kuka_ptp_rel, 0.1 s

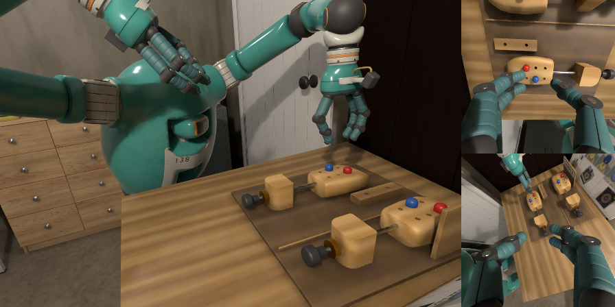R joints 118 102 -53 115 -48 70 -81, 449 -192 1130, 29 63 -72, 70 -65 -28, 36, tips 0 -27 146, 12 26 147, -12 26 146. L joints 144 49 -104 78 -60 80 -66, 580 78 974, 5 -2 -100, -47 -88 0, 39, tips 0 29 145, 12 -28 146, -12 -28 146. Torso joints 371. Base. Camera 789 -464 1160, -66 65 -37, 72 69 -8

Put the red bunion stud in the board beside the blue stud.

R: PTP_REL {A1 -0.01, A2 0.07, A3 0.01, A4 0.01, A5 0.06, A6 0.00, A7 -0.06}
R: GRIP(35.3)
L: PTP_REL {A1 0.45, A2 -0.26, A3 0.33, A4 -0.30, A5 0.26, A6 0.63, A7 0.22}
L: GRIP(39.6)
